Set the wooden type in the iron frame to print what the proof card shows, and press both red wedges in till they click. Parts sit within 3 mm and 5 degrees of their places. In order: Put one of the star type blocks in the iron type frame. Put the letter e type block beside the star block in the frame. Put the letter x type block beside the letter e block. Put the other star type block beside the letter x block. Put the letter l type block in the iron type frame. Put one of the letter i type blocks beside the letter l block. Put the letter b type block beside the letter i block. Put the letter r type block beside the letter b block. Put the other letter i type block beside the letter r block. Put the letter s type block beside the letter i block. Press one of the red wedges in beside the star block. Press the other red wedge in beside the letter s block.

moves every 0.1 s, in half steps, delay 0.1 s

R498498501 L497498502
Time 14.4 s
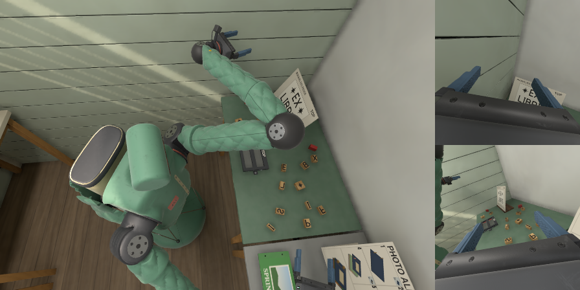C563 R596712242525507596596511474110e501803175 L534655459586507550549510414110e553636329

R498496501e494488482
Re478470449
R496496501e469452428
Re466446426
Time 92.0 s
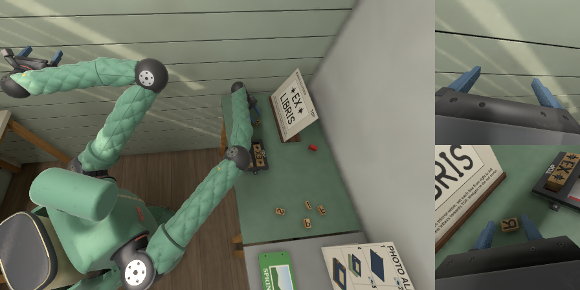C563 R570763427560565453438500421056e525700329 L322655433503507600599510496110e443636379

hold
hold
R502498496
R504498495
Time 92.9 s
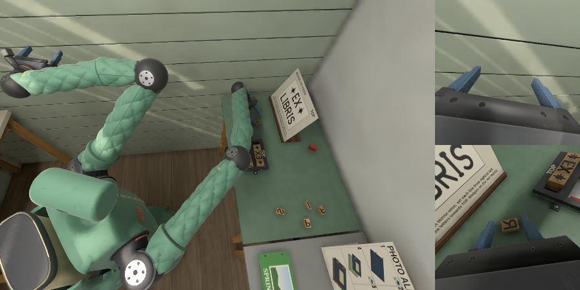C563 R570763427560565453438500421056e526701329 L322655433503507600599510496110e443636380

R512536486
R506528491
R499514496
hold
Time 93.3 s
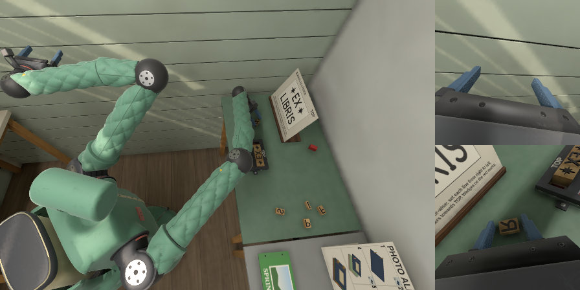C563 R572770425561564454439500421056e528704327 L322655433503507600599510496110e442636380

hold
hold
R500498497500500500460
R500498497500500500460
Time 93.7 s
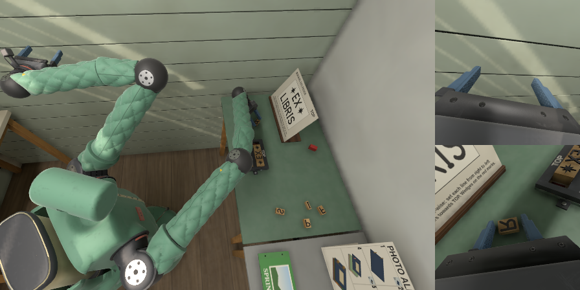C563 R572770425561564454439500421056e528704327 L322655433503507600599510496110e442636380

R499498498500500500460
R499496496500500500490
R499492496500500500490
R499464496500498500490
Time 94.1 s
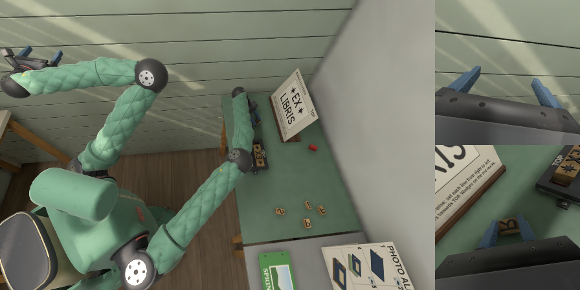C563 R572771426561564453439500421041e527704328 L322655433503507600599510496110e442636380

R497434492500494500500
R494424482500482500500
R491436472498470501500
R491458464498462501500
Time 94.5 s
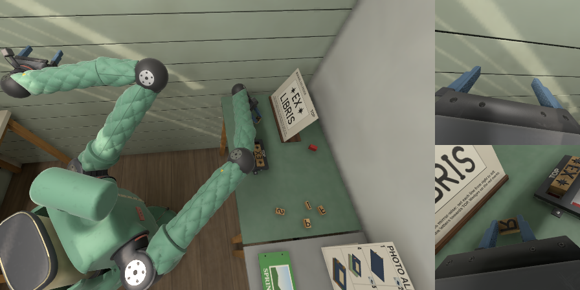C563 R572761424564564457444500417041e530696324 L322655433503507600599510496110e442636379

R490480465500460503500
R489494468500462503500
R489498468498462501500
R488498467498460501500
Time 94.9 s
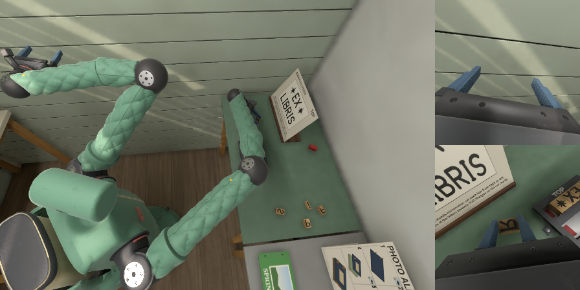C563 R570756418573564476469499405041e538685309 L322655433503507600599510496110e442636380

R488498464498460501500
R490496465498460501500e529478441
R488496467498462501500
R488496467498462501500
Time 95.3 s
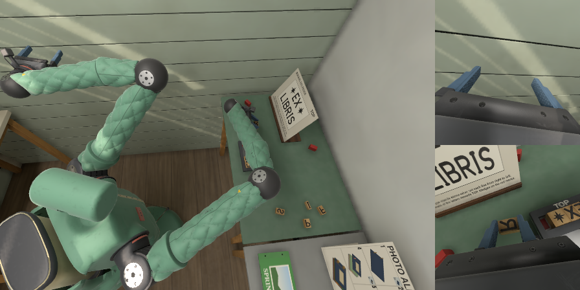C563 R567756411577564499501497400041e547676292 L322655433503507600599510496110e442636380

R488498467498460501500
R489498468500460500500
R488496467500460500500
R488498467500462500500
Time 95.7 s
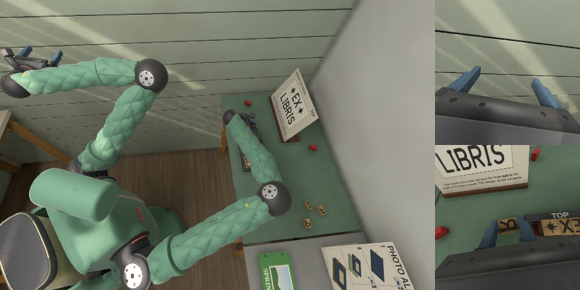C563 R565756405574564518526497404041e552674280 L322655433503507600599510496110e442637380

R488498467497460500500e524500435
R488498467497460500500e523500433
R486496468500460500500e525506429
R487498465500460500500e525512429
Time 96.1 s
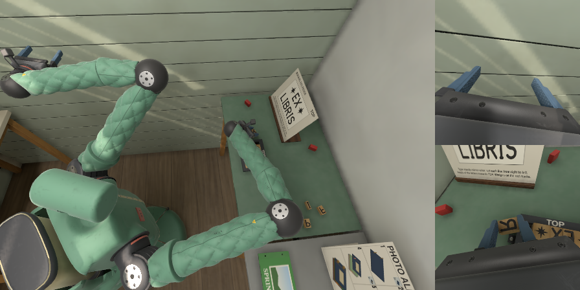C563 R562756399567564537552495415041e557672265 L322655433503507600599510496110e442637380

R488498467499460498500e522512429
R488496467499460498500e521514430
R486496468500460500500e518514430
R484496467500460500500e515514432
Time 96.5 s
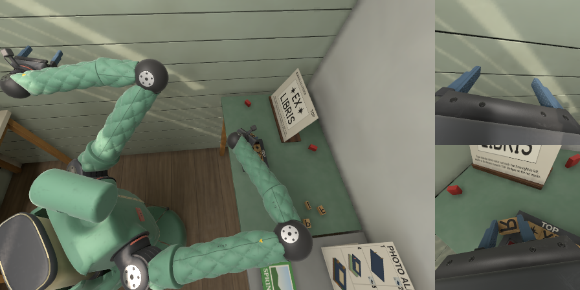C563 R559756392554564554574494433041e561673249 L322655433503507600599510496110e442637380

R484498467500460500500e511512437
R485498466499460498500
R485498466499460498500
R484496467500460500500e511524437
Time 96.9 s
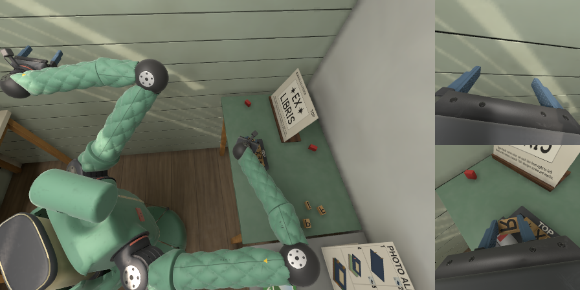C563 R556756385537564567590493457041e563674233 L322655433503507600599510496110e443637380

R485496466500460500500e512532442
R485498466500460500500e511536445
R484498467499460498500e509534451
R485502469499460498500e508536457
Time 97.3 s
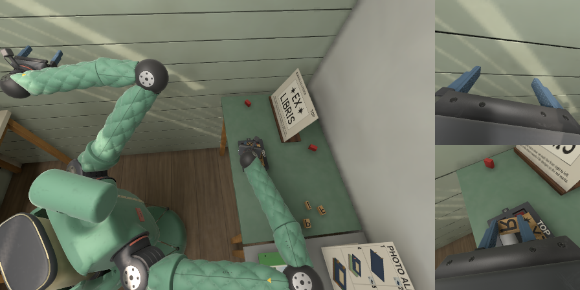C563 R554755378517564575599492485041e565679219 L322655433503507600599510496110e443637380

R486508471500464500500e508538464
R489522481500476500500e513546481
R493532490502486499500
R495524496
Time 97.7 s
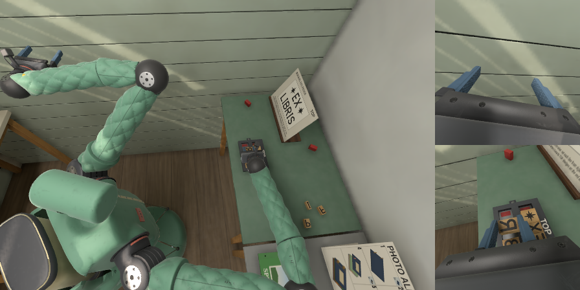C563 R551758373499564577599492509041e566687210 L322655432503507600599510496110e443637380

R496510498
hold
hold
hold
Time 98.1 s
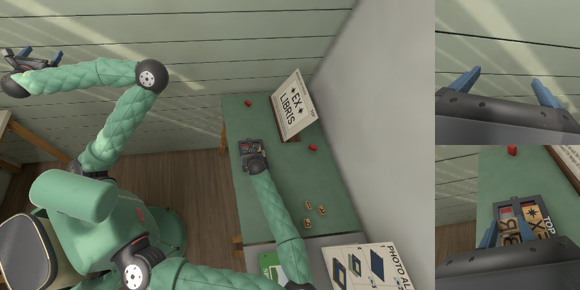C563 R551761372497564577599491511041e567690210 L322655433503507600599510496110e443637380

hold
R497498502
R495498504
hold
R496496501
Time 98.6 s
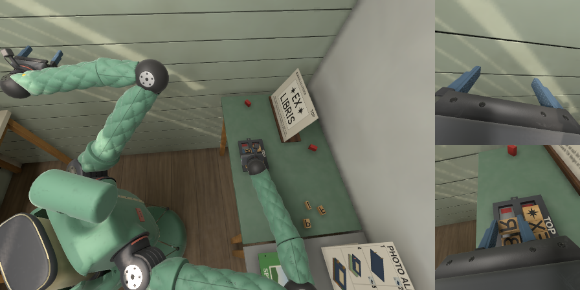C563 R551762373497564577599492511041e567690210 L322655433503507600599510496110e443637380

hold
hold
R496508498
R498518497
R498518497
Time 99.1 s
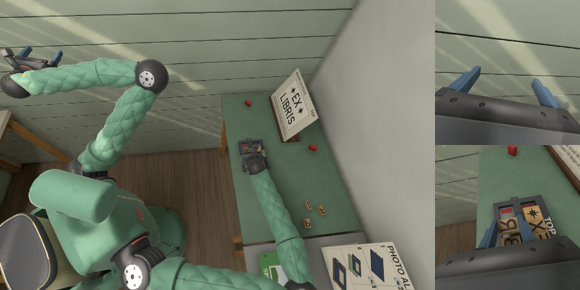C563 R551762372497564577599491511041e567690210 L322655433503507600599510496110e443637380

R498508497
R494504499
R492502499
R494504499499500506500
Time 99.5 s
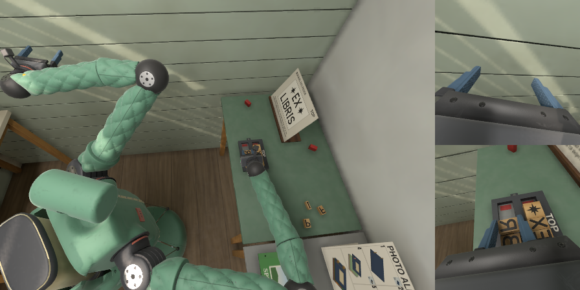C563 R551765372497564577599491511041e568692210 L322655433503507600599510496110e443637380

R499504498498500511500e502502509
R499508498499500513500
R499508498500500510500
R499506498
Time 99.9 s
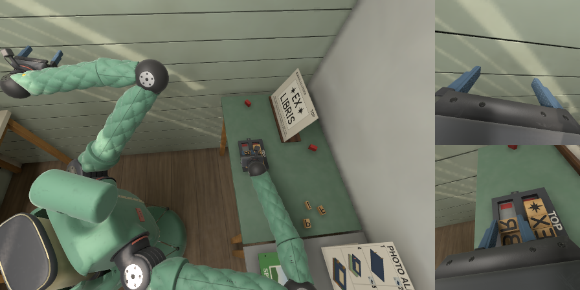C563 R551767372493564577599498511041e568693210 L322655433503507600599510496110e443637380

R499502498
R497500500500500500500
hold
hold
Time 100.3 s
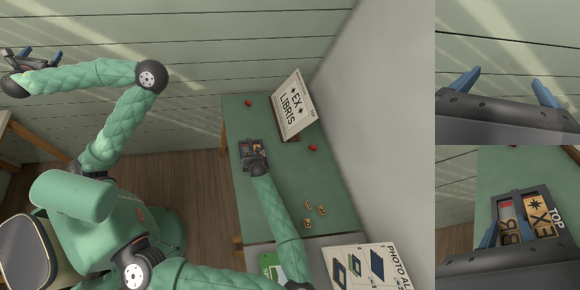C563 R551768371491564577599500511041e568694210 L322655433503507600599510496110e443637380

hold
R497496500500500500515
hold
hold
hold
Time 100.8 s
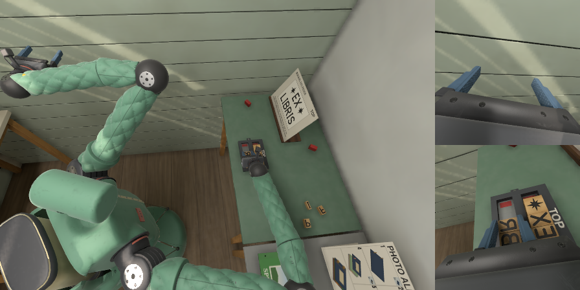C563 R551768371491564577599500511051e568694210 L322655433503507600599510496110e443637380

hold
hold
R497480500e499492506
R499450496500502500500e495480496
R514430482499510498500
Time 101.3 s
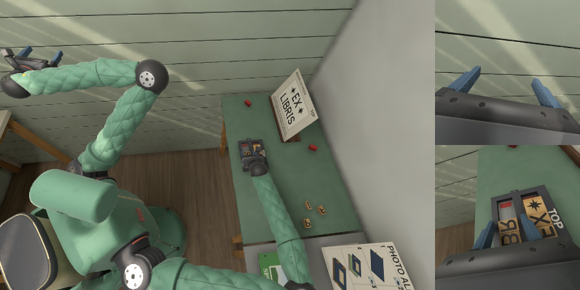C563 R551766371491564577599500511056e568693209 L323655433503507600599510496110e443637380

R539432459499524498500
R561454441497534500500
R572474432498538501500e487500438
R573492431498540501500e489508444
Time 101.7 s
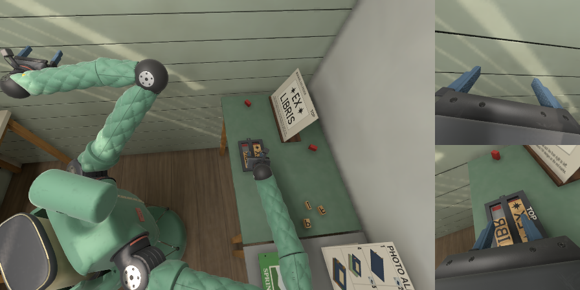C563 R563754360508565576599500490056e564689196 L322655432503507600599510496110e443637380

R573498431497540500500e491518447
R570498433497540500500e493526453
R570496433497540500500e492524456
R571498431499540498500e491520457
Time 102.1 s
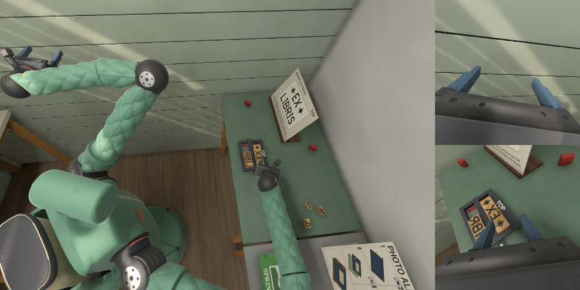C563 R576754348526565571594501465056e562692186 L322655433503507600599510496110e443637380

R571496431499540498500e491518464
R572498429498540501500e492516469
R571496431498540501500e493514473
R571496431497540500500e493514478
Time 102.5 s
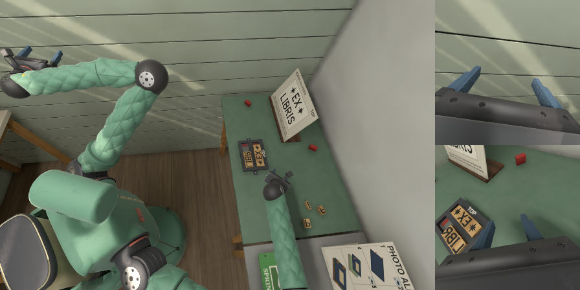C563 R594754331547566559578501437056e559696174 L322655433503507600599510496110e443637380

R569496432497540500500e495514484
R569496432498538501500e495510486
R571496431498540501500e496506488
R571496431498540501500e498504494
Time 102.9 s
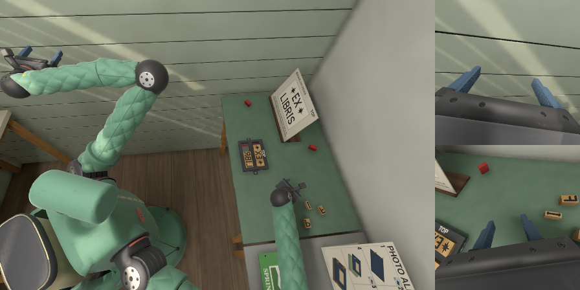C563 R609755316560567543557501418056e557699169 L322655433503507600599510496110e443637380

R571496431497540500500e500504497
R567504433497538500500e502504499
R566516434500538500500e506524501
R548528450500528500500e508534504
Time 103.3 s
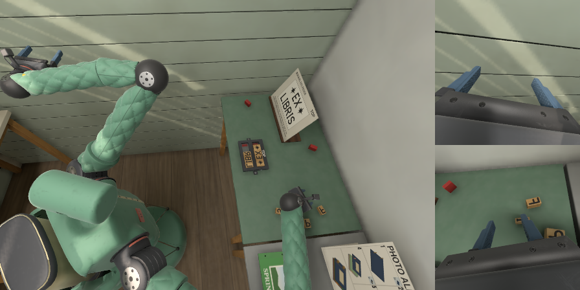C563 R622755303569568526535500406056e556700167 L322655433503507600599510496110e443637380

R524538472500516500500
R508532491
hold
R496500501
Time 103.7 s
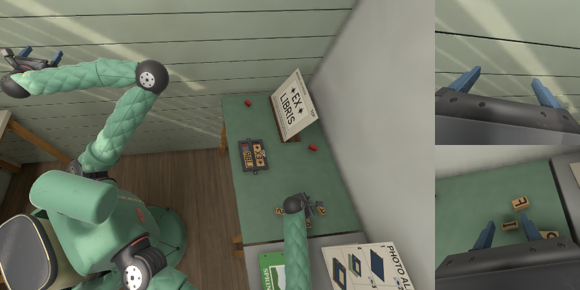C563 R628763298571568519525501403056e557705167 L323655433503507600599510496110e443637380

hold
hold
R507514502
R514532505
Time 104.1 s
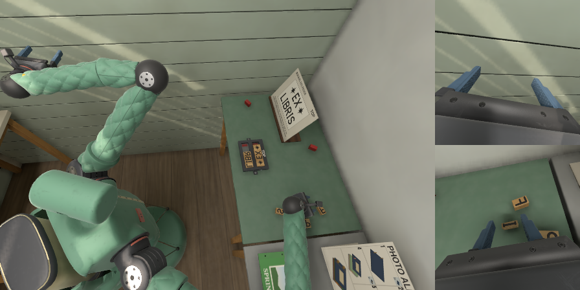C563 R627763298571568519525501403056e557706167 L322655433503507600599510496110e443637380

R511536505
R501528502
R497514500499500498500
hold
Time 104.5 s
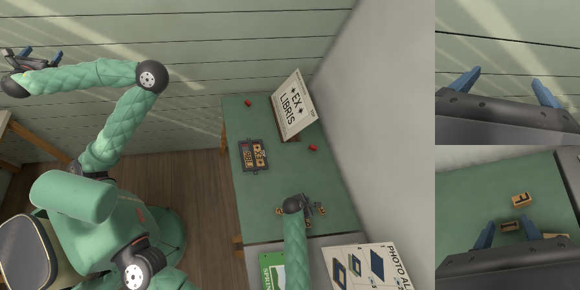C563 R630771299571568519525500403056e558708169 L322655433503507600599510496110e443637380

hold
hold
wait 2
R497496500500500500460
R497496500500500500460
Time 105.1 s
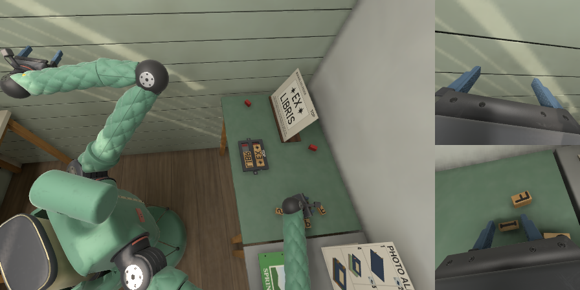C563 R630771299571568519526500403056e558708169 L322655433503507600599510496110e443637380

R497494500500500500460
hold
R497496500500500500490
R497496500500500500490
R497478502500500500490e504488512
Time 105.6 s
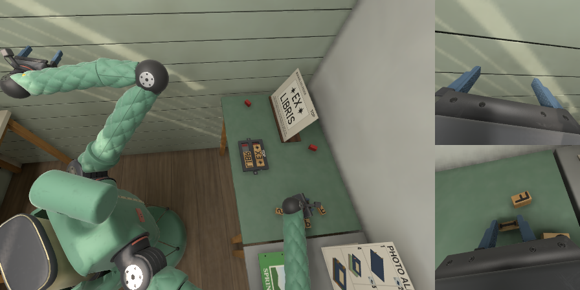C563 R630770299571568519526500403041e558708169 L322655433503507600599510496110e443637380

R494448505500498500500e500480507
R477424519500490500500e498474504
R455420540499478498500
R436434562497468500500
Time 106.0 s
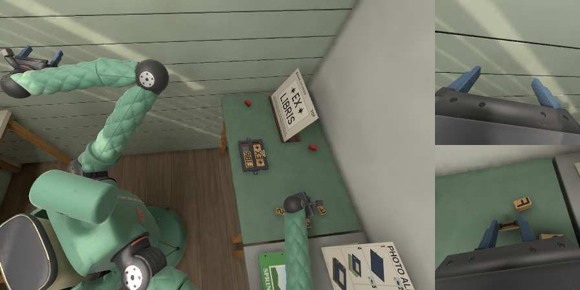C563 R627760301570568522530500405041e557703168 L322655433503507600599510496110e442637380

R427462573497464500500
R424484578499462498500e511486529
R422494577499460498500e511484532
R420496576499458498500e512488533
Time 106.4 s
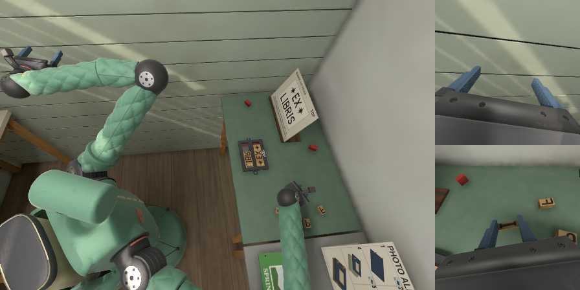C563 R612754317563568538554498416041e558700172 L322655433503507600599510496110e443637380

R420496576499460498500e514488539
R418496578499460498500e515484544
R418496578499460498500e516486548
R420498576499460498500e516486548
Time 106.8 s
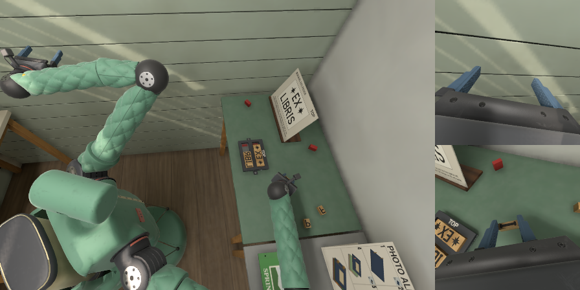C563 R598754331552568552573496432041e560698178 L322655432503507600599510496110e443637380

R420498576499458498500e516486555
R421496575499460498500e515484558
R417494576499460498500e515482561
R417496576499460498500e514482567
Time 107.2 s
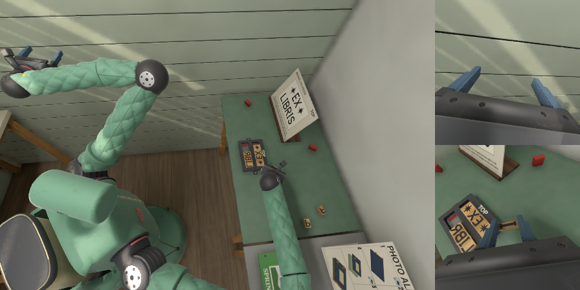C563 R582754347536568564589494456041e563694187 L322655433503507600599510496110e443637380

R418496575502460499500e512480571
R420496576502458499500
R420496576500458497500
R420504574500460497500e512492583
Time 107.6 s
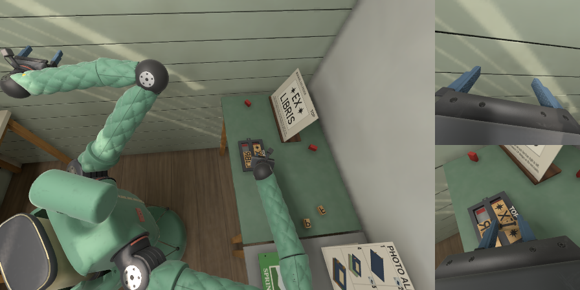C563 R566753363517568571598493483041e565690200 L322655433503507600599510496110e443637380

R424514568500464497500e510498582
R440526554502472499500e511510569
R466536528500484500500e510520545
R488532507e508520521
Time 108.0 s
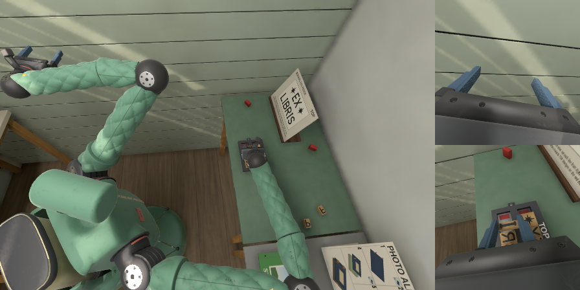C563 R551757377500568573599491509041e567689215 L322655433503507600599510496110e443637380

R497516500e503510515
Re503508510
R497496500
hold
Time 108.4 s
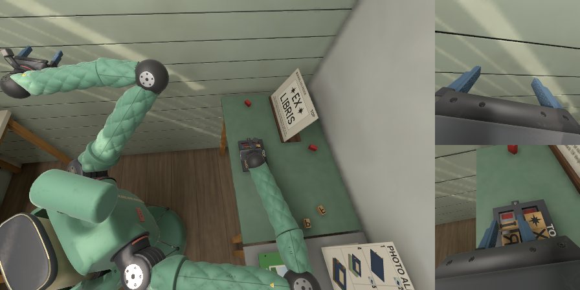C563 R550762378498568573599491511041e568691217 L322655432503507600599510496110e443637380

R496504498
R496516495
R496518495
R498512497
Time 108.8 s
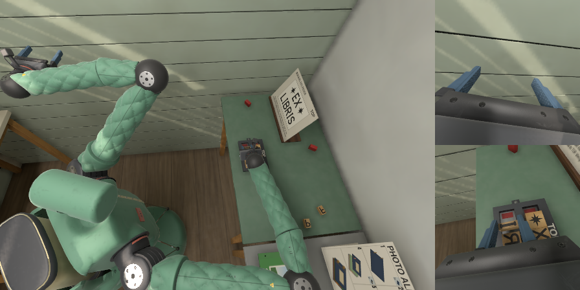C563 R550763378498568573599491511041e568692217 L322655433503507600599510496110e443637380

R496506498
R494502499
R494502499500500503500
R497504500499500508500
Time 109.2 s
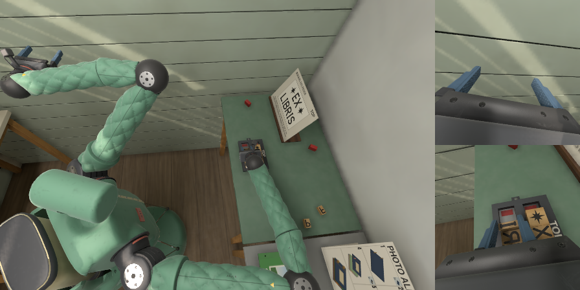C563 R550766377498568573599492511041e569693217 L322655433503507600599510496110e443637380

R499508498498500511500e503510508
R499512498498500511500e503510508
R500516497499500508500e504514509
R498514497
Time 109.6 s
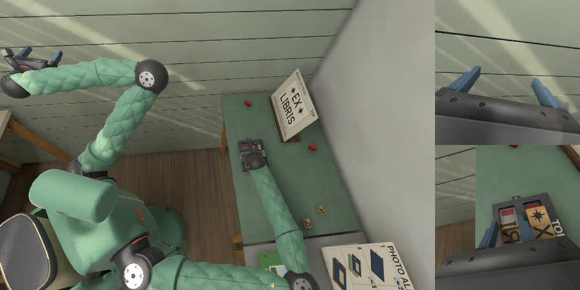C563 R550766377493568573599498511041e569694216 L322655432503507600599510496110e443637380

hold
R496496498
hold
hold
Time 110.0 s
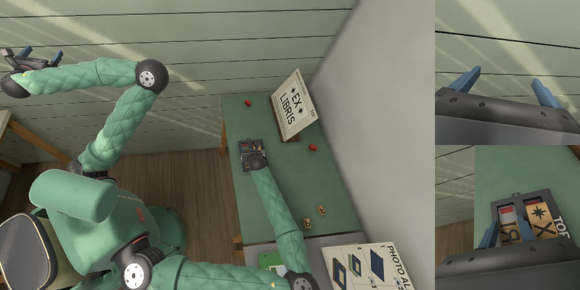C563 R550768377492568573599500511041e569695216 L322655433503507600599510496110e443637380

hold
R496498501500500500515
hold
hold
hold
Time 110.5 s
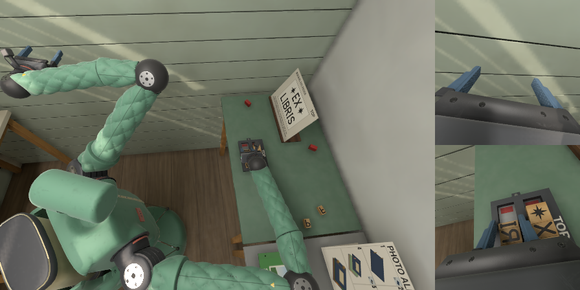C563 R550769376492568573599500511056e569695216 L322655433503507600599510496110e443637380

R499480498
R501450494
R510432473499502498500
R522436442497506500500e489488441
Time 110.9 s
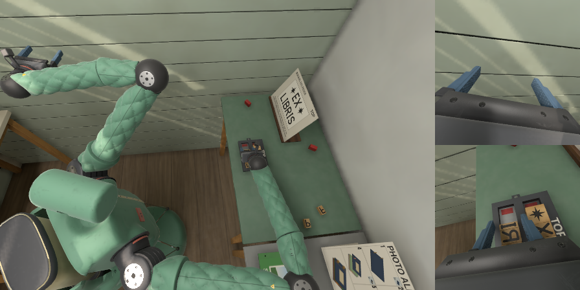C563 R551764376492568573599500511056e569694214 L322655433503507600599510496110e443637380

R536454414497510500500e486500416
R543474399497512500500e483512403
R545492395497512500500e481522400
R546498397497512500500e479530404
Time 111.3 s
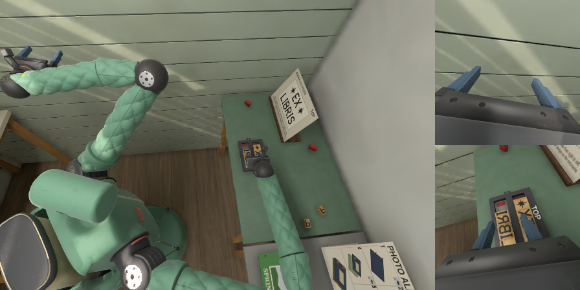C563 R559755358497569572600500504056e564694191 L322655432503507600599510496110e443637380

R546498397497512500500e475532402
R545498395497512500500e471534403
R545496395497512500500e466534406
R545498395497512500500e462538408
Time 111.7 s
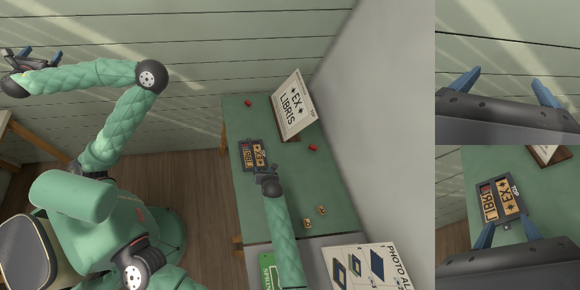C563 R569755335504570571600500495056e557701169 L322655433503507600599510496110e443637380

R544498398497512500500
R544498398496512501500
R545498395497512502500
R544496398498510501500
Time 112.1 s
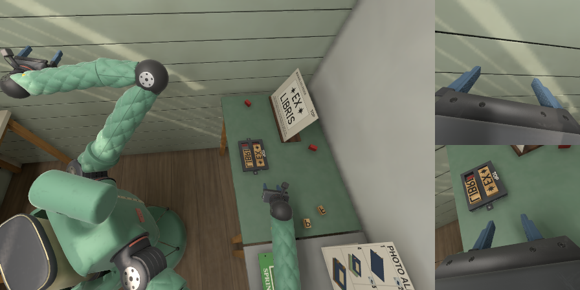C563 R578755313510572569599500486056e547711150 L322655432503507600599510496110e443637380

R545504400497510500500
R542514405497510500500
R529526429497508500500
R516538461497506500500
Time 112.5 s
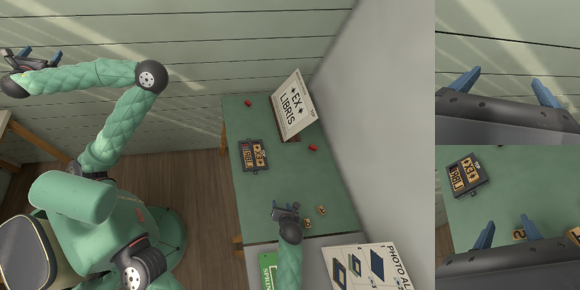C563 R587756295514572568598500480056e539719138 L322655432503507600599510496110e443637380

R503534488
hold
hold
R497496500
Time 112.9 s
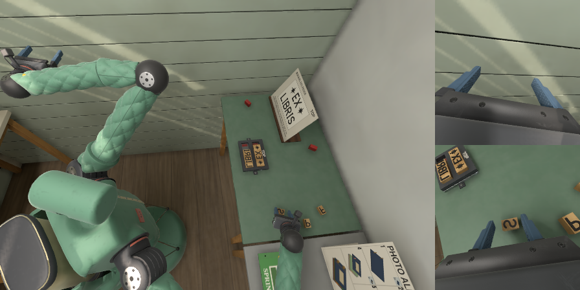C563 R589763290515573567597500478056e536723135 L322655433503507600599510496110e443637380

hold
R500506503
R501522512
R502532513
